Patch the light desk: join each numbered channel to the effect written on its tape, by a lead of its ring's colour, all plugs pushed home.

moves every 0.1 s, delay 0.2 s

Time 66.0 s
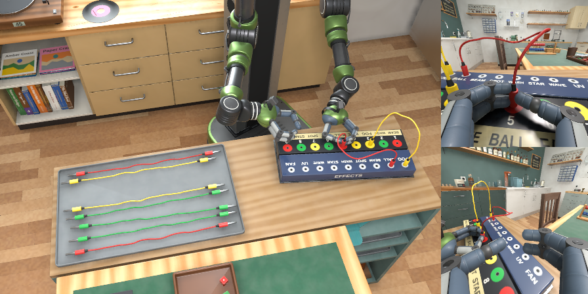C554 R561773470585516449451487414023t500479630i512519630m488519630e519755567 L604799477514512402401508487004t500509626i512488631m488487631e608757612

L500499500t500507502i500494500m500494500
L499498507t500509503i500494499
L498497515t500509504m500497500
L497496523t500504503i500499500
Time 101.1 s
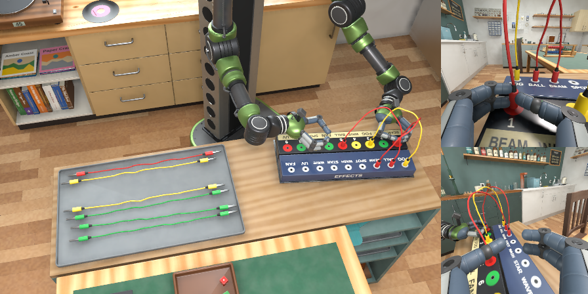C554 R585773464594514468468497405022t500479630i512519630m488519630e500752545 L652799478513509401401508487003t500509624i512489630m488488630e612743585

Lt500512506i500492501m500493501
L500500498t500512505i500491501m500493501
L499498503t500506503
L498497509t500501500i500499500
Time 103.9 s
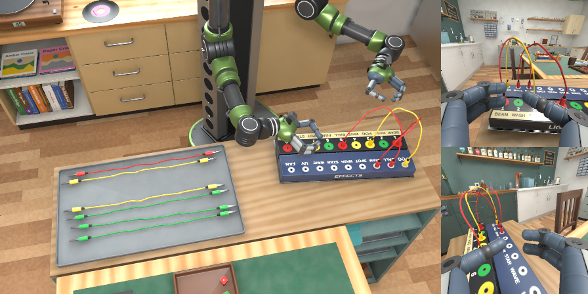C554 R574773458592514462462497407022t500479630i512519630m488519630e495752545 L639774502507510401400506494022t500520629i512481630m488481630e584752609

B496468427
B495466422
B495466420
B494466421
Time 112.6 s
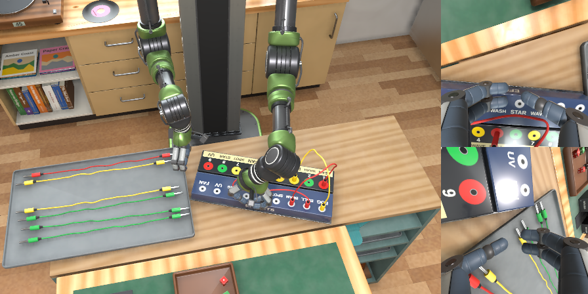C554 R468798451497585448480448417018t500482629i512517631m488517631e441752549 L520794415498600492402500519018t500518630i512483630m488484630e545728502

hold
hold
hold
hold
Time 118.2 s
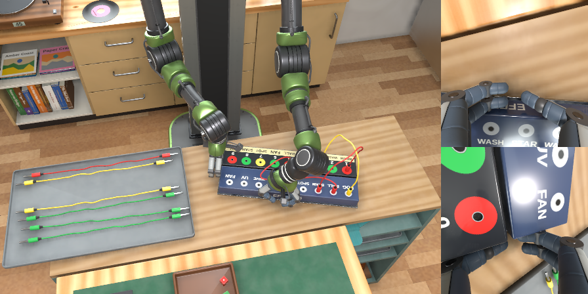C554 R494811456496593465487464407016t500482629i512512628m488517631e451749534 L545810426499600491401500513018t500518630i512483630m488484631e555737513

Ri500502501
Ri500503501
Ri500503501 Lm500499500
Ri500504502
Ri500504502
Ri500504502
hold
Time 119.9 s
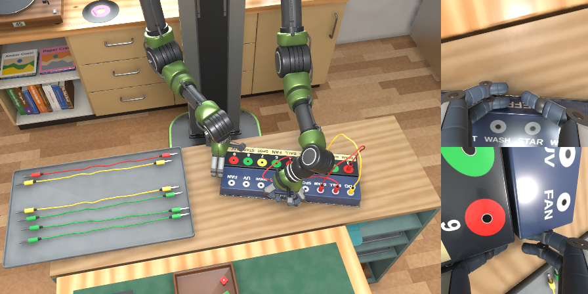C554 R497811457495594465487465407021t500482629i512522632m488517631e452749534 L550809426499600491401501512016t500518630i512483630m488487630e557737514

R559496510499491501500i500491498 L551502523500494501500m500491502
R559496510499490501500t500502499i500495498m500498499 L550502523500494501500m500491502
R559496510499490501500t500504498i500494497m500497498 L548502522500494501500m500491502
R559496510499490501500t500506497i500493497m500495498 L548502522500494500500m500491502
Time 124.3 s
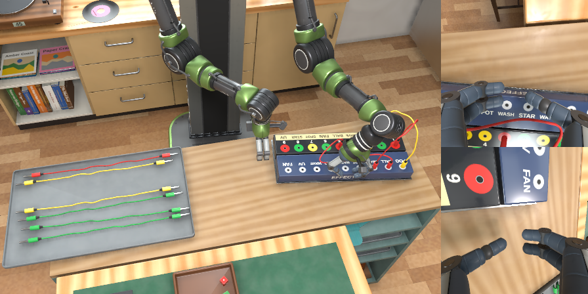C554 R532800465507591460507459409022t500480630i512519631m488519630e465746530 L600792442503599489400503499030t500524630i512477630m488477631e573740524

R465499481494475506500 L495491513488522484500
R465500481494474507500 L495492514487523484500
R464500481495474507500 L495493514487524484500
R465500481494474507500 L495494514487524484500
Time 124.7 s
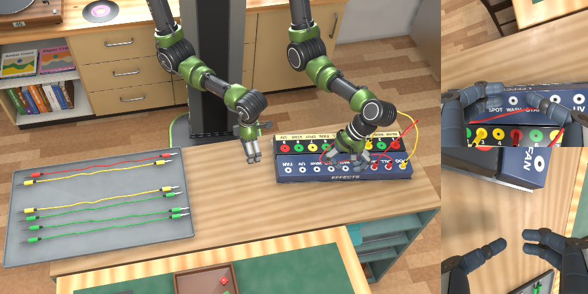C554 R522799460513589457529455416022t500480630i512519631m488519630e460747532 L599788445514596476403518518030t500524630i512477630m488477631e568744530

R465500481494473506500 L495494514487523483500
R465500481494473506500 L495494514487523483500
R465500481495473506500 L496494514487523483500
R465500481496474507500 L496495514489523484500
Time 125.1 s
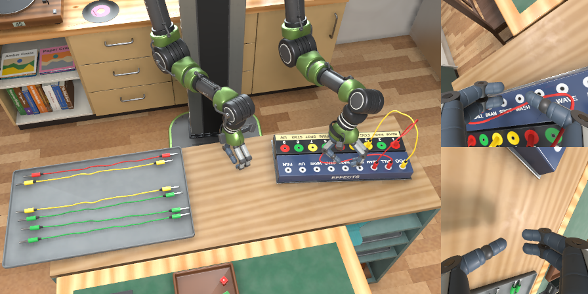C554 R511799454519588456554453430022t500480630i512519631m488519630e456748533 L598786448521589459415538537030t500524630i512477630m488477631e562748540

R465501480498474508500 L496496513491523485500
R466502480502474510500 L497499513494523487500
R467504480505474512500 L497501512497523489500
R468504480508474514500 L497503512500522490500
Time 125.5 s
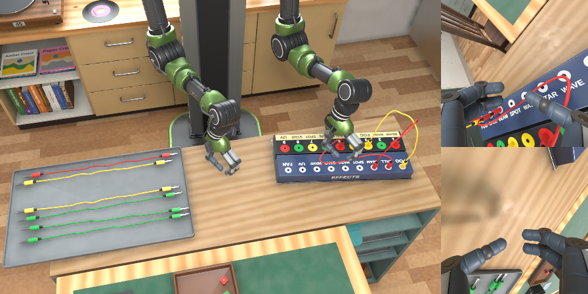C554 R501799448525587459574455450022t500480630i512519631m488519630e453749534 L597785452523578442434556550030t500524630i512477630m488477631e557751550

R468505480509475515500 L497504512501522491500
R468505480510475515500 L497505512502521491500
R468506480510475515500 L497505512502522491500
R468506481511474515500 L497505512503522491500
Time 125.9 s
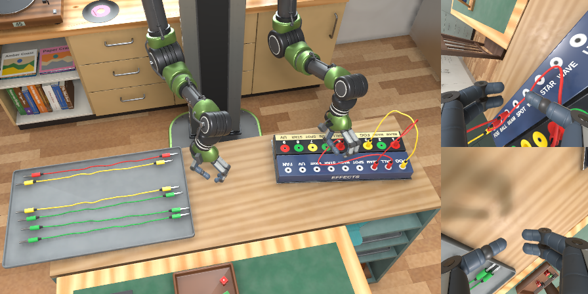C554 R491801442523593472590468471022t500480630i512519631m488519630e453748528 L596785455517575436454564562030t500524630i512477630m488477631e555751554

R469505480511475515500 L497505512503522491500
R470505481510475515500 L497505512503521491500
R472505483509477514500 L498505511503519491500
R477504486508481511500 L498504509502516493500
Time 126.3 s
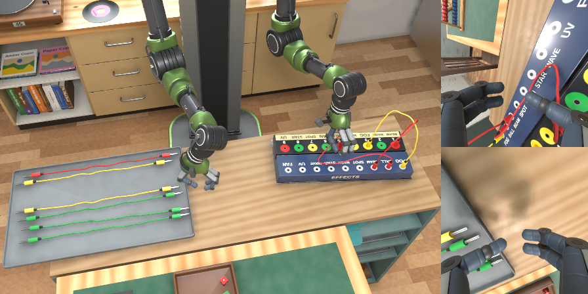C554 R481803436514598488599485494022t500480630i512519631m488519630e455745520 L595787458509575435476565572030t500524630i512477630m488477631e554752557

R483502490506486508500 L499502507501512495500
R489501494503492505500 L499501504501507497500
R494500498501496503500
hold
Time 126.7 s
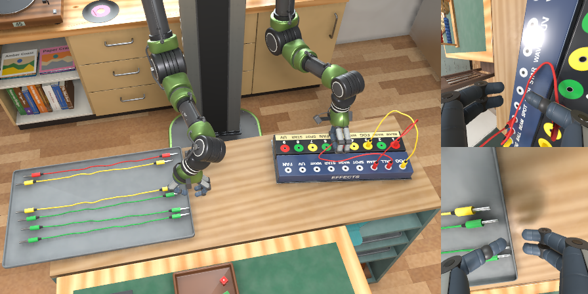C554 R474805431503600499599497515022t500480630i512519631m488519630e456742514 L594789461503576435494565576030t500524630i512477630m488477631e553752558

hold
hold
hold
hold
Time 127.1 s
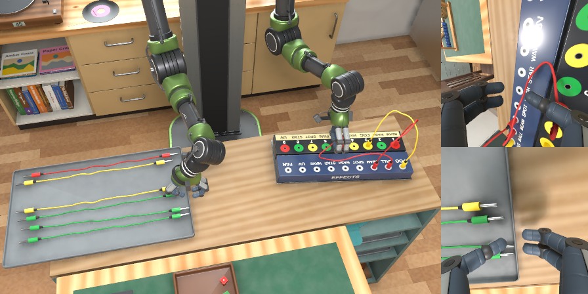C554 R472805430500600500598500518022t500480630i512519631m488519630e457741513 L594789461503577436497564577030t500524630i512477630m488477631e553752558

hold
R499500501 Lt500500499
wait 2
R499504500 L499497501
R499509501 L499494501499501499500
R499514501 L499489501498501499500t500500501
R500518501 L500485502497500499500
R500518501 L500481502496500498500
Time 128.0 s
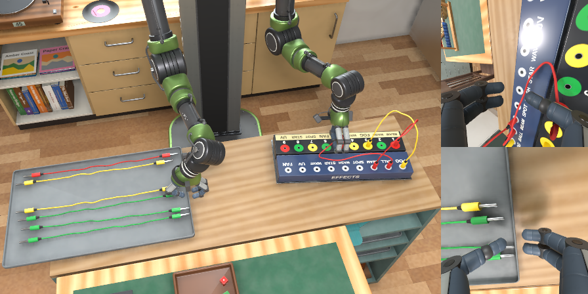C554 R472806430500600500598500518022t500480630i512519631m488519630e457741513 L594788461503577436498564577030t500524629i512477630m488477631e553752558

R500517501 L501480502496500498500
R501513501 L505481502496500498500
R503510501 L511485503
R507506501 L518490504499500499500
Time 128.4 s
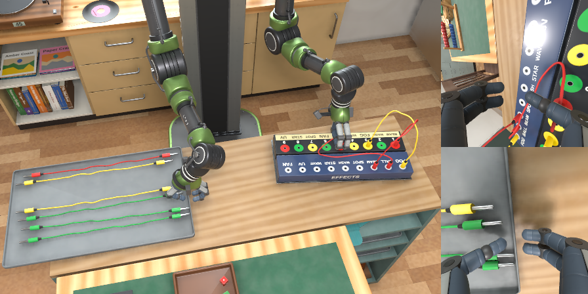C554 R472811430500600500598500518022t500480630i512519631m488519630e457741512 L594784462504574433499567574030t500524630i512477630m488477631e553752559

R510503502 L524495505
R515502503 L528499505501500499500
R520502503 L530502505502500500500
R527502504 L530503505502500500500
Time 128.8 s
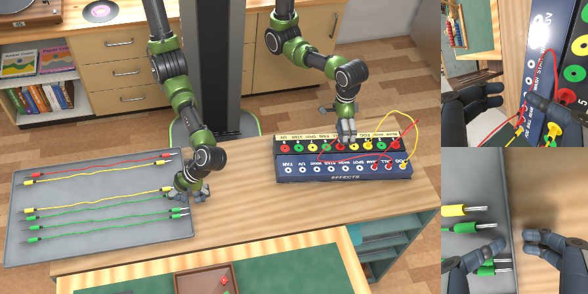C554 R473813430500600500598500518023t500479629i512519631m488519630e458740512 L598780462504573432500568573030t500524630i512477630m488477631e553752558

R533502504t500503500 L528504505503500500500
R540503504501499499500t500508499 L523508504503500500500
R544503505t500510498 L517511503504500501500
R545503505t500512498 L511514502504500502500
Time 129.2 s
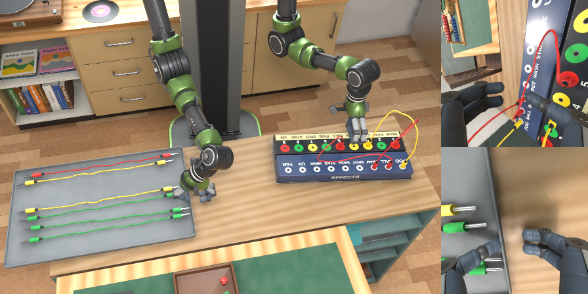C554 R479813431499600499598501518030t500473631i512519631m488519630e460739510 L607781464504574433500567574030t500524630i512477630m488477631e556751555

R546503506500498499500t500513497 L506515501504500502500
R546503506t500514497 L503513500504500502500
R546503506t500514496 L501510500
R546503506
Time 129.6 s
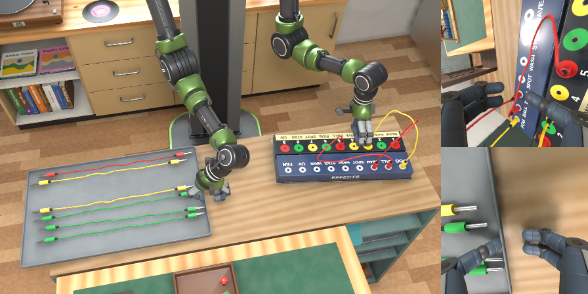C554 R491813431499600500598501518027t500475631i512519631m488519630e467735507 L612784464503577436499564577030t500524630i512477630m488477631e559751553

R544503505t500512496
R538502505
R532502504t500509497 L500500501
R522501504
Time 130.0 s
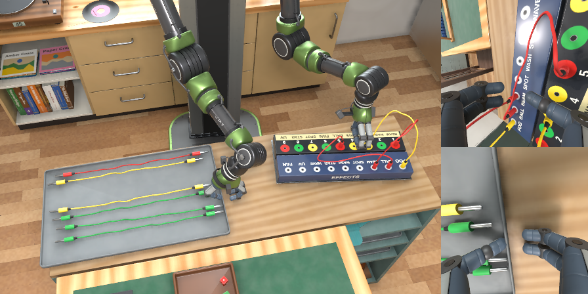C554 R504813433499600500598501519022t500480629i512519631m488519630e475730503 L612787464502579438498562579030t500524630i512477630m488477631e560751552

R514500503
R506497502t500506498
R501492501t500505498
R499482501
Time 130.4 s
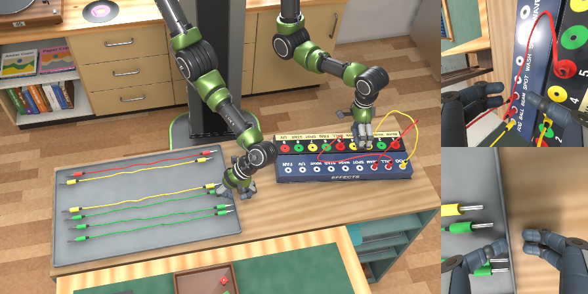C554 R511814433499600500598501519019t500483629i512519631m488519630e480725500 L612787464502579438498562579030t500524630i512477630m488477631e560751552

R498472500t500503498
R498468501
R497471502t500496501
R498480501t500494502
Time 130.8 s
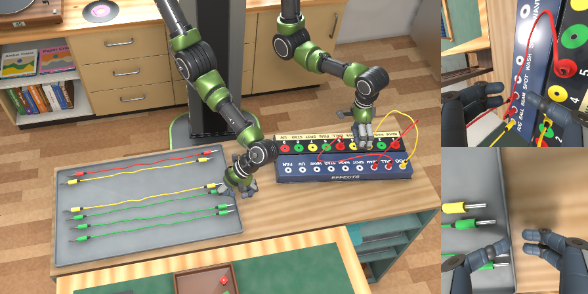C554 R512810433500600500598500520016t500486627i512519631m488519630e479727502 L612787464502579438498562579030t500524630i512477630m488477631e560751552

Rt500494502
hold
R499498501
hold
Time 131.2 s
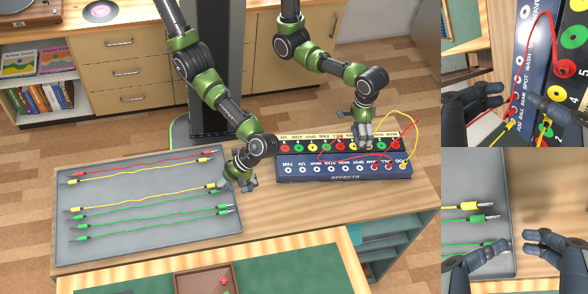C554 R511803433500600500598500520020t500482629i512519631m488519630e477730504 L612787465502579438498562579030t500524630i512477630m488477631e559751552

hold
R492499501499502499500 L499501500501499500500
R483499500498505499500t500503499i500498499m500498499 L499503498
R467498498496510498500t500502500i500498500m500498500 L499507495502500500500
R452497497495515497500t500504498i500497499m500497499 L500509493503500500500
